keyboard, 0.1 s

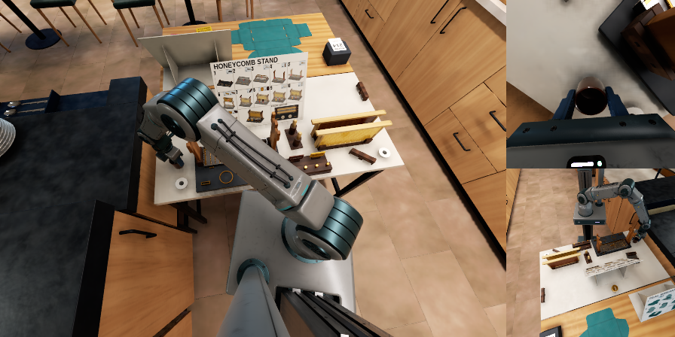R -346 762 379, 0 100 0, 86 0 -51, 50. Base. Head 8 66. Camera 1598, 0 91 41, 100 0 0

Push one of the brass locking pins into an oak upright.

> a3 f1 w2 x9
